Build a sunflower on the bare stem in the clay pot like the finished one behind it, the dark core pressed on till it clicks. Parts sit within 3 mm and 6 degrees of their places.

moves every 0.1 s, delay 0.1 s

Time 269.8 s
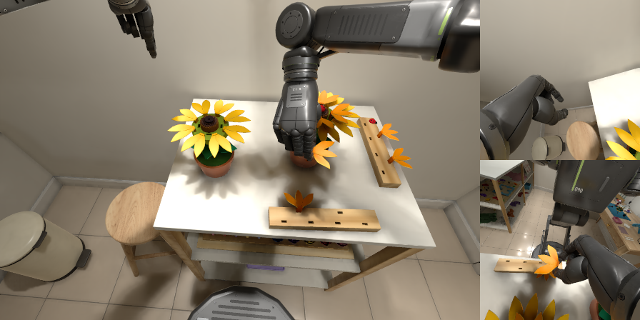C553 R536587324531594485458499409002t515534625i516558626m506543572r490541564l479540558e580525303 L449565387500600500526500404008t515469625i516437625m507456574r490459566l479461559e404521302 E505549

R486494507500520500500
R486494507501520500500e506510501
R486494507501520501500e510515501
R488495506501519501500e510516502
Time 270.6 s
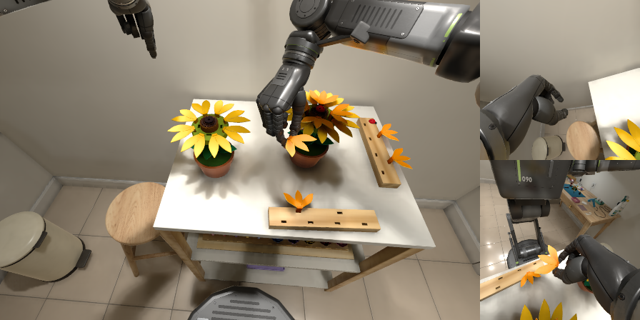C553 R526583329519594473422498438002t515534625i516558625m506543572r490541564l479540558e583531303 L449566387500600500526500404008t515469625i516437626m507456574r490459566l479461559e404522302 E505549

hold
hold
hold
R502499498
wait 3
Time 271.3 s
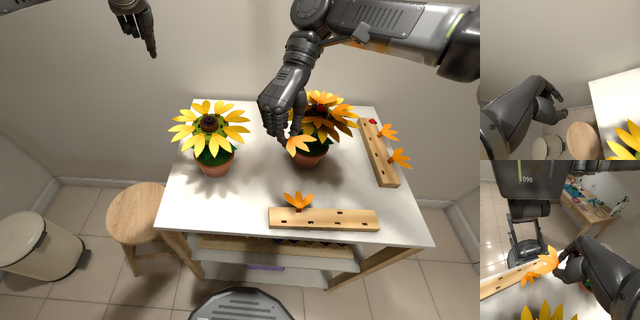C553 R526583329519594473422498438002t515534625i516558625m506543572r490541564l479540558e584531303 L449566387500600500526500404008t515469625i516437626m507456574r490459566l479461559e404522302 E505549

R494498502500508500500
R488496505500516500500t501502499i500499500e506509500 Le501501501
R486495507501520500500e509515500
R486496507501521500500e509518501
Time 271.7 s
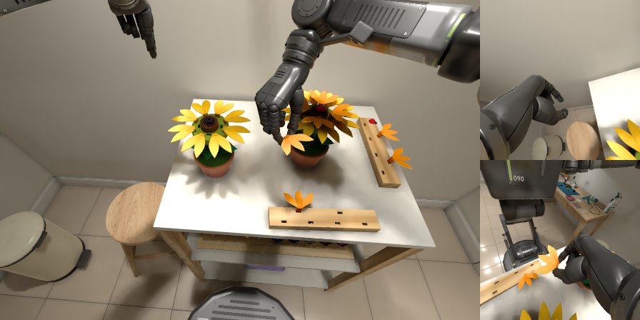C553 R523583330517594471416498446002t515534624i516558625m506543572r490541564l479540558e585532303 L449566387500600500526500404008t515469625i516437626m507456574r490459566l479461559e404522302 E505549

R486496507501521501500e509515500
R486496506500520501500e508507498
R486496506500520501500e507499497
R486496506501520500500
